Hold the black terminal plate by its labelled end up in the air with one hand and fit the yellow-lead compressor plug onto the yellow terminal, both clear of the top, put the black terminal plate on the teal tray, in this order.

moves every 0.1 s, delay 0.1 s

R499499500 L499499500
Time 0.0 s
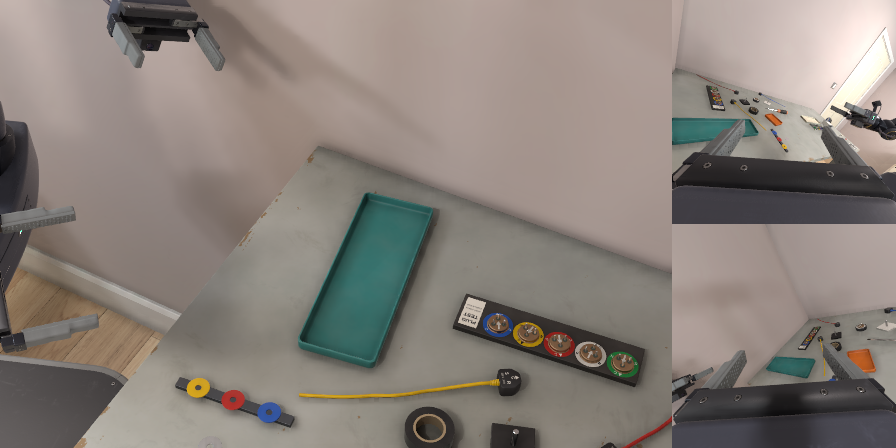C547 R433691418594509534528540413110e342617399 L446700514547507412420460455110e386625564

R499497500e500497500 L499497500
R499490500e500490500 L499490500e500490500
R499482500e500482500 L499481500e500482500
R499477500e499478501 L499477499e499478500
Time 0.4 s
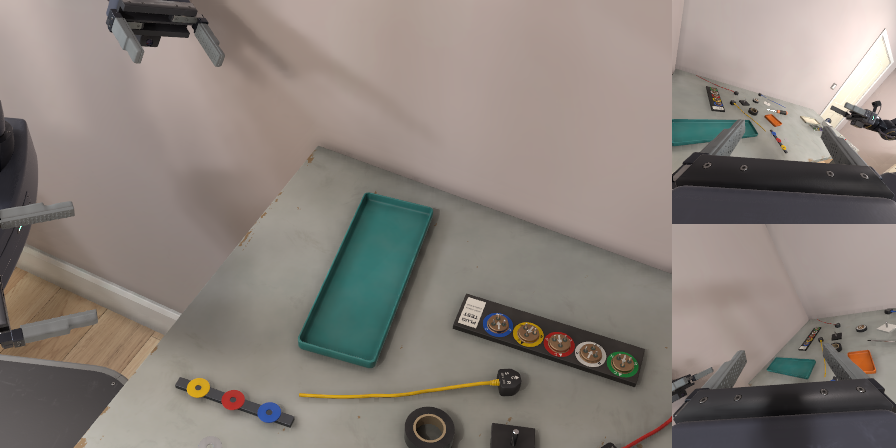C547 R433690418594509534528540413110e342615399 L446699514547507412420460455110e385624563

R499478500e501478499 L499478499e501478500
R499483499e503482498 L499483500e502483501
R499492500e503491498
R499498500
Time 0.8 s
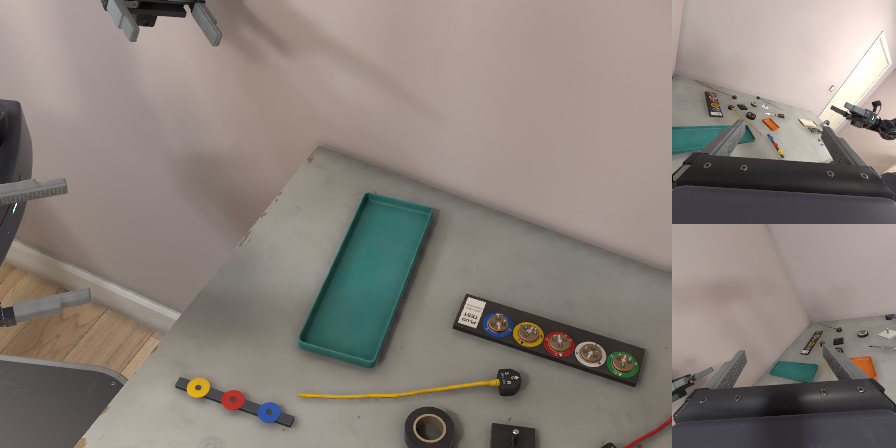C547 R433681418594509534528540413110e342606399 L446690514547507412420460455110e385615563

hold
hold
hold
B501500500
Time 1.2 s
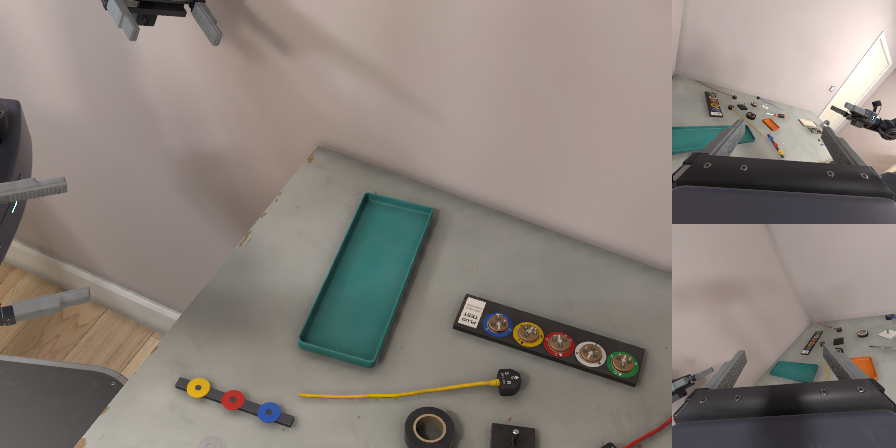C547 R433681418593509534528540413110e342606399 L446690514547507412420460455110e386615564

B506496499
B517490497
B530483495
B541477494
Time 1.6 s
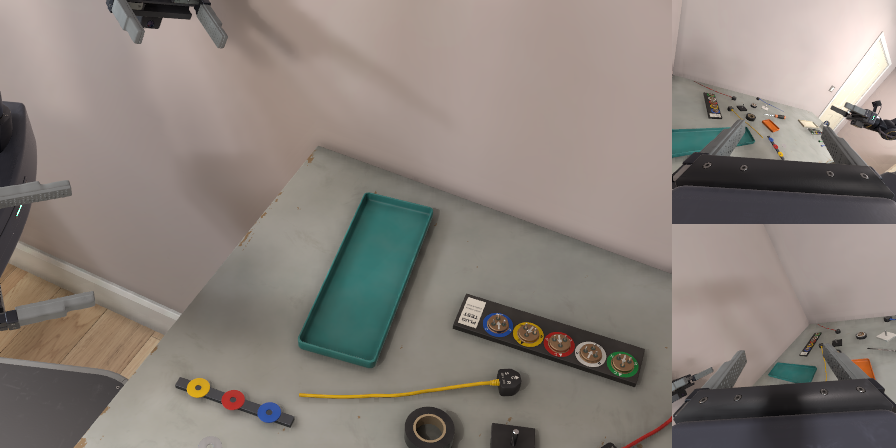C547 R434680416594509534528539412110e344606397 L448689512546507412420460455110e388615561

B549472492
B553469491
B556468491
B553470492
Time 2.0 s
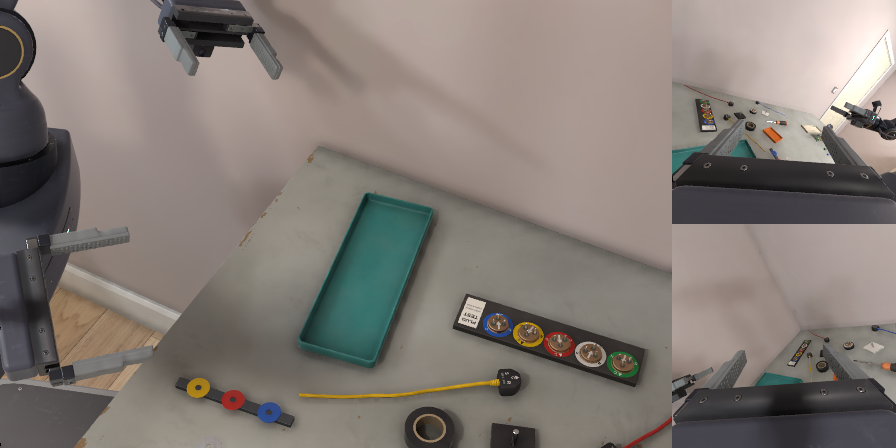C547 R454681398594509532526540412110e360606383 L470690493544507411419460457110e408615547

B549472492
B541477493
B531482495
B518490497
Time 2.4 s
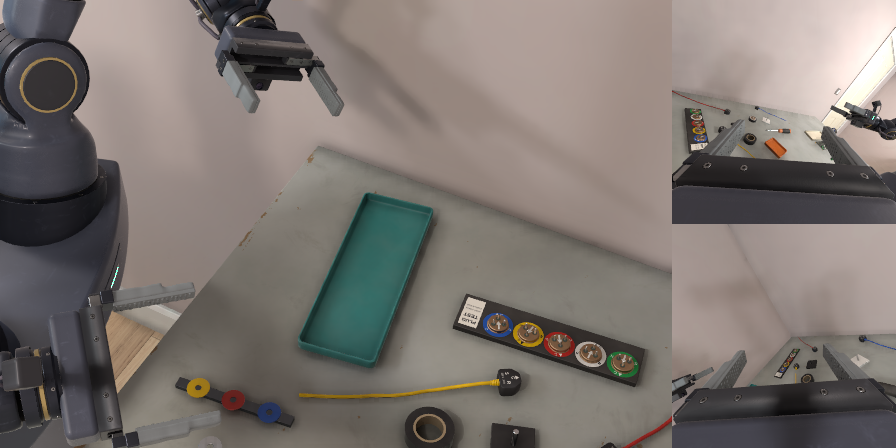C547 R470681381595509530524540411110e377606369 L488690477542507410418460459110e428615531

hold
hold
hold
hold
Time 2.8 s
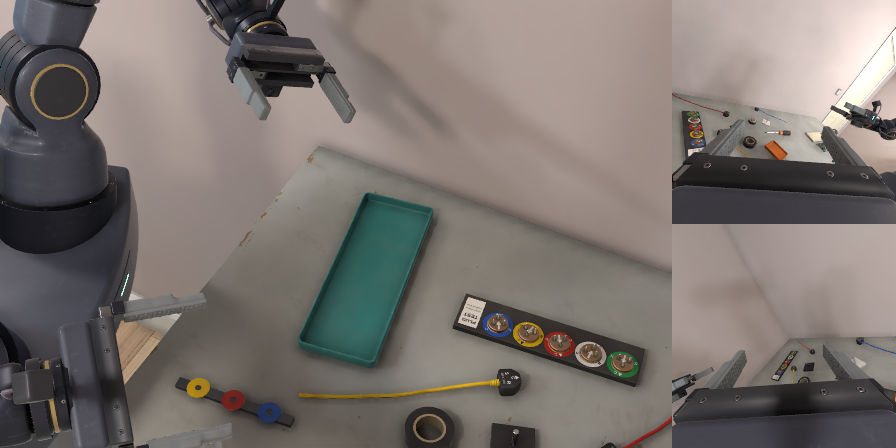C547 R471680380595509529524539411110e380606366 L490690475542507409418460459110e432615527

hold
hold
hold
hold
L498501499501501501500
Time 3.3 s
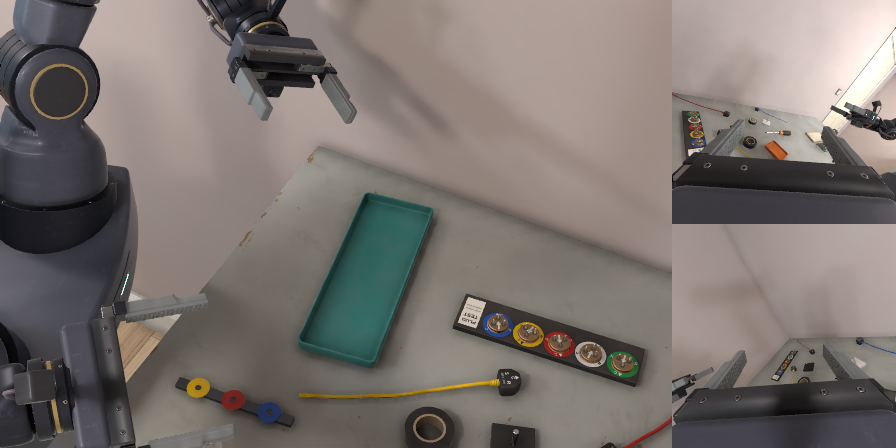C547 R472681379595509529524540411110e380606365 L490690475542507409418460459110e432615527

L496507496502503504500
L493515493504505508500
L490525490508507513500
L487534489512509517500
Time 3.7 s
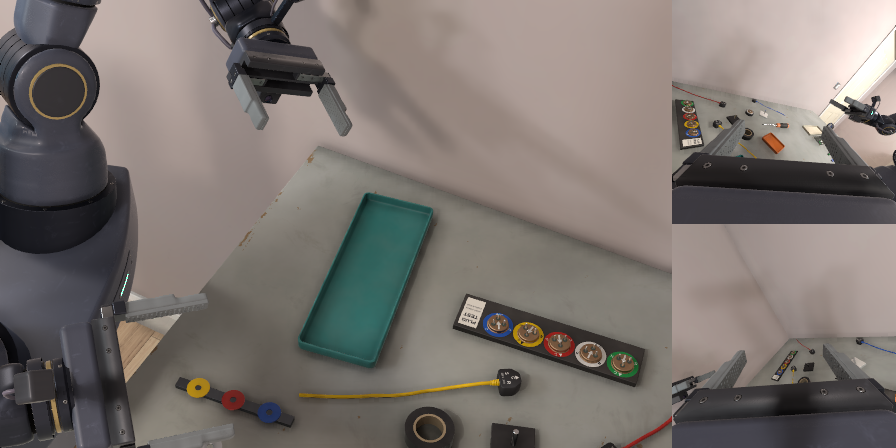C547 R472681379595509529524540411110e380606365 L489693473538512408419456461110e433615527

L484541490516511520500e509504501
L484548495521510521500e510506502
L487552502525508519500e512505500
L493554508529505517500e515505497
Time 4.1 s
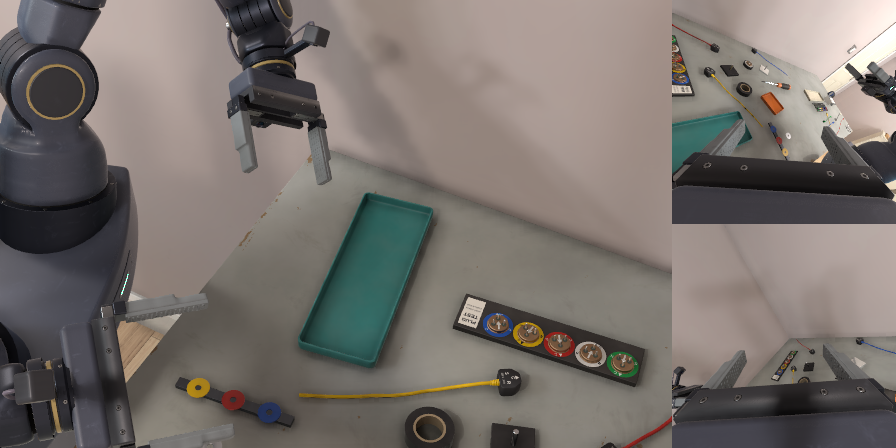C547 R472681379595509529524540411110e380606366 L482713469515544412429443459110e437617528

L502551513531502512500e516505496
L514545518531499506500e516505495
L527536518529496499500e516505494
L539527515526493492500e516505493
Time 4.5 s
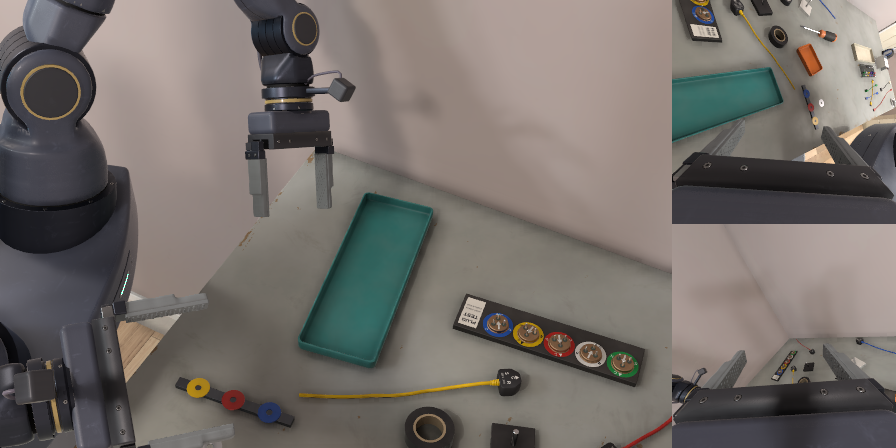C547 R472681379595509529524540411110e380606365 L486733475505578438435455438110e444619527

L547514508520492486500e515505492
L551503500514492483500e514504491
L551494491508493481500e513504491
L548488484503494480500e512504492
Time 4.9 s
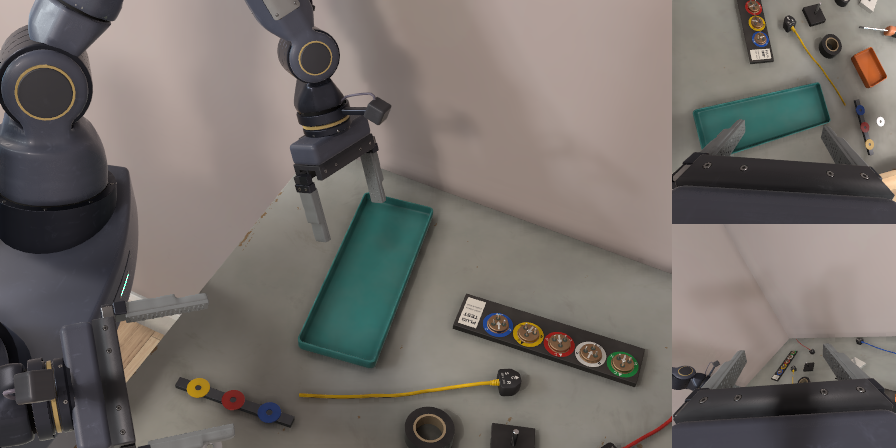C547 R472681379595509529524540411110e380606366 L506738477527588462437486423110e451622524

L541483480499495482500
L532482479496497485500
L524483481496498488500e507503496
L515488486496499491500e505501495
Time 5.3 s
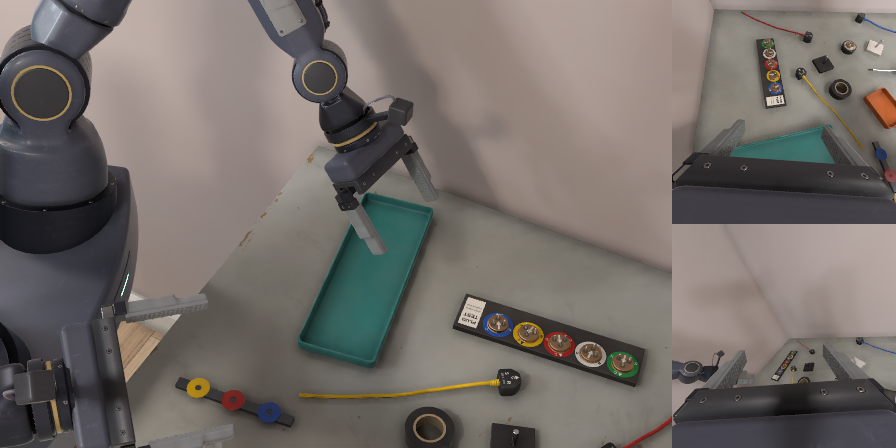C547 R472681379595509529524540411110e380606366 L521733470548580463440499420110e456624521

L507493491e503501497
L502497496
hold
hold
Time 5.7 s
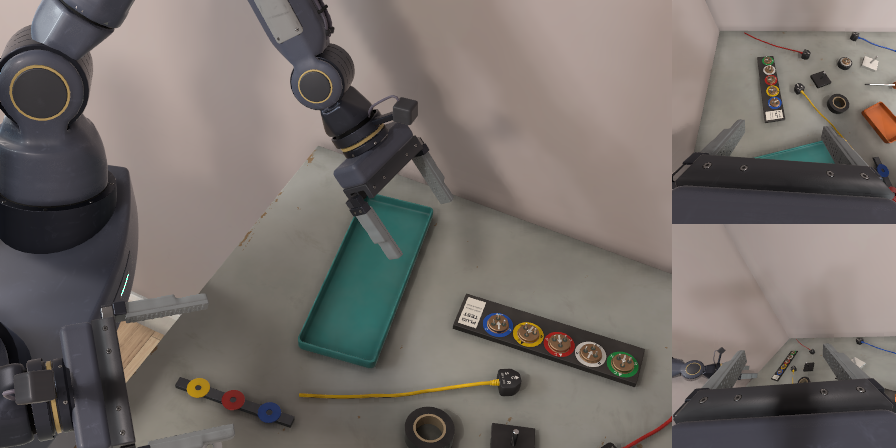C547 R472681379595509529524540411110e380606366 L526729466554574461441500419110e457624520

hold
hold
L498499501
hold
L498499500
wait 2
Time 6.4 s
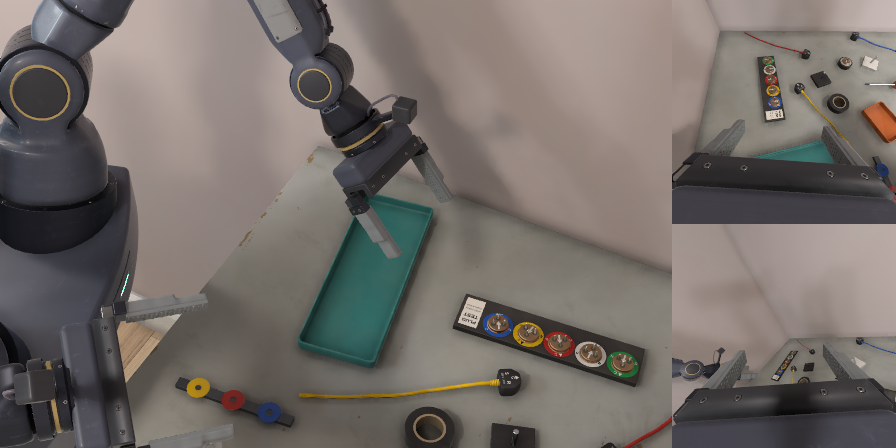C547 R472681379595509529524540411110e380606366 L525729466554574461441500419110e457624520

hold
R516515513497492507460 L504504499499498499475
R533531527494484515460 L508510497498497498500
R544539534492481518460 L512513495497496498500
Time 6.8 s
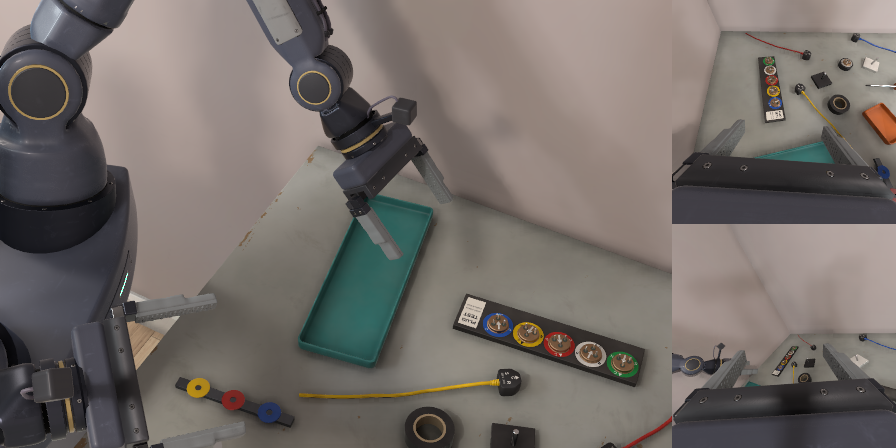C547 R476685383592516536527539412110e382606364 L526730466555573461442500418110e457624519

R543538533490483517500 L513511496497496497500
R541536532489486515500 L512510496497496497500
R541535531488489513500 L512510496498496496500
R542535531487492513500 L512510496498495496500
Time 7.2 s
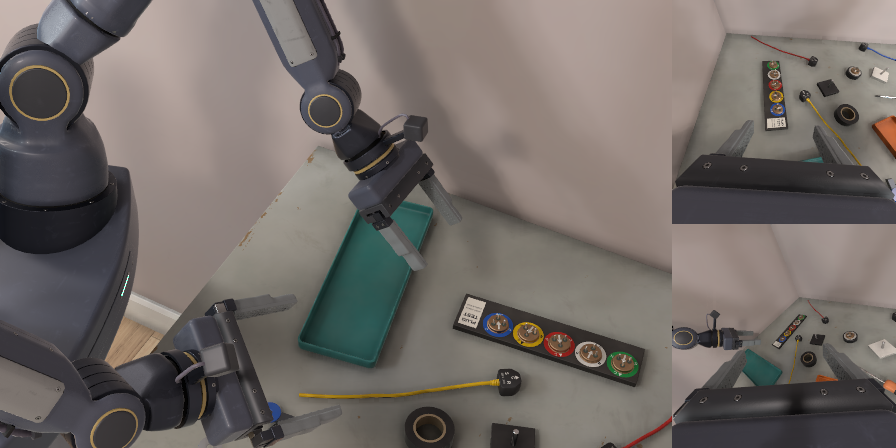C547 R492699394577539550538536414110e403612352 L531735464560570461446499416085e464630518

R543535530487494512461 L512510496498495497500
R543535529487496511500 L511511497498496497500
R542535527487499510500 L511512497499496497500
R542536527488501510500 L509513497499496497500
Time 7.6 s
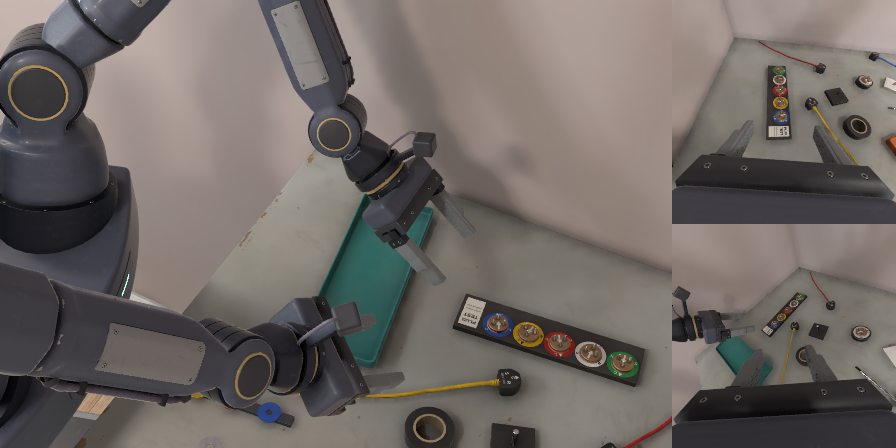C547 R513716408563562547540526412060e427621351 L537741462566566463452499412085e470635515

R542536526488503509500 L509512497499497497500
R543537524488506508500e550530536 L508513497499497498500
R542537525488507507500e546532542 L507514498499497499500
R541540524488510507500 L506515498500497499500
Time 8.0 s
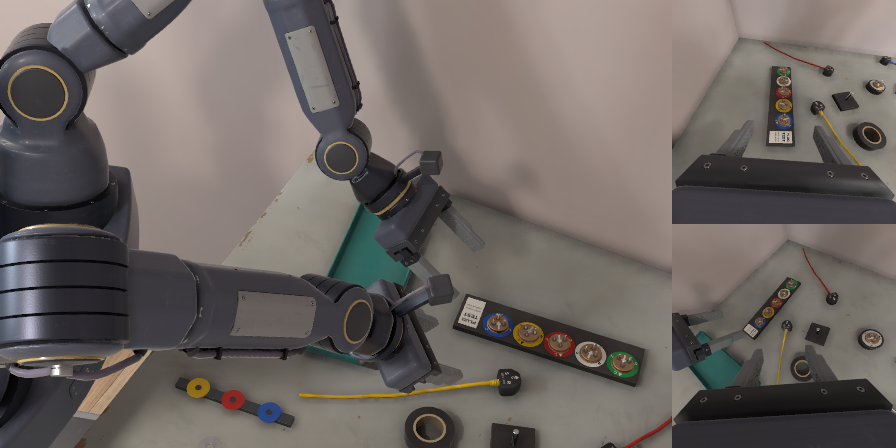C547 R531731419555577532533515407060e449633361 L542746461570563466457499410085e476641513

R540541523489512507500 L506515498500497499500
R539541522490515506500 L506515498500497498500
R536539519491516505500 L505514498500497499500
R523525513494511502500 L502509499
